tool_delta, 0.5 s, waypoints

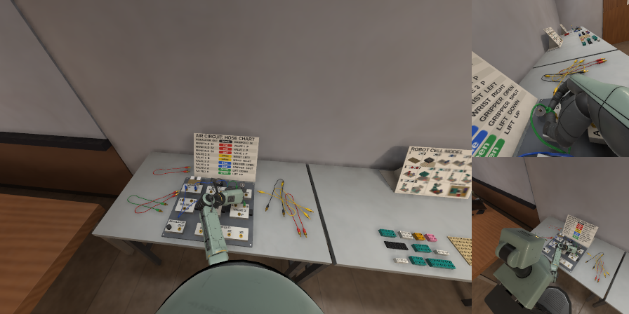R 6 813 573, 10 60 79, 99 5 -16, 0, tips 21 43 128, 25 69 132, 8 54 75, -14 52 66. Base. Head 3 44. Camera 889, 0 70 72, 100 0 0

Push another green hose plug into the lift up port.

R500500500500500500500t502509496i501489494m500500500r500500500 B500500500
